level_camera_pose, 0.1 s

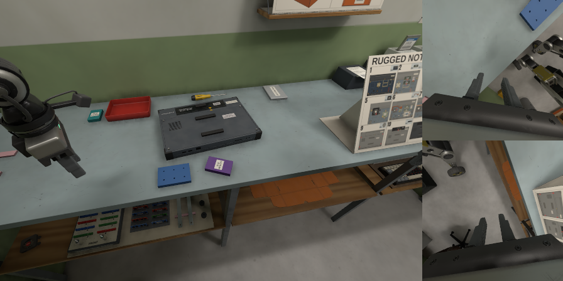R 492 336 232, 0 100 0, 6 0 100, 27. L -315 334 238, 0 100 0, 64 0 -77, 40. Base. Camera 1311, 0 72 69, 100 0 0
R623584308500600500506500600027 L421583310500600500564500423040 B500500500

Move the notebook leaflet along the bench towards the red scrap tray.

B503500429
